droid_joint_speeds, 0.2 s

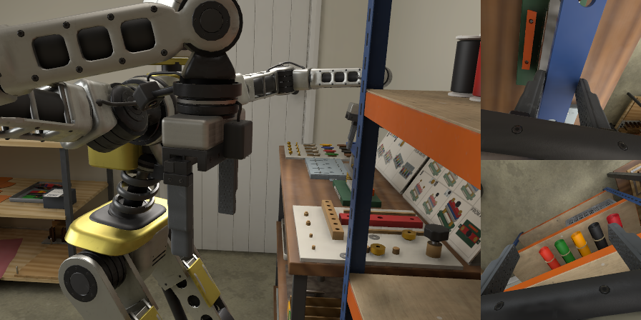R joints 28 103 -7 121 -69 102 -150, 291 -391 221, 0 0 -100, 0 100 0, 110. L joints 109 73 -104 84 -80 105 -63, 398 456 145, -20 -5 -98, -95 -26 20, 38. Torso joints 343. Base. Camera 464 -788 399, -31 92 -24, 94 33 2

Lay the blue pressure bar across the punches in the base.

[0.02, 0.00, -0.04, 0.01, -0.01, -0.01, 0.00, 0.00, 0.05, 0.00, -0.29, 0.02, 0.03, -0.24, -0.03, 1.00, 0.007, 0.000, 0.000, 0.00]
